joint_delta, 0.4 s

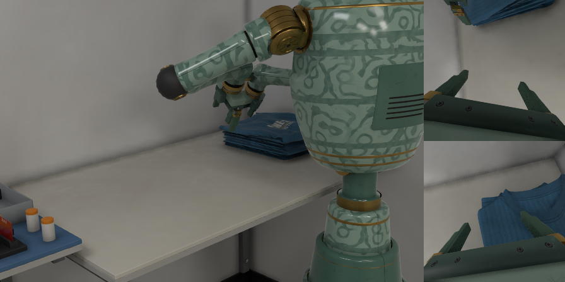R joints 52 -18 -34 44 20 -70 39, 631 65 120, 55 16 -82, 33 -94 4, 110. L joints 45 58 -64 134 61 -99 13, 418 231 185, 53 -1 -85, -85 -6 -53, 110. Torso joints 407. Base. Camera -1266 1029 614, 88 -39 -27, -41 -91 -2

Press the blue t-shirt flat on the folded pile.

R524485487432482549498500 L500500500500500500500501
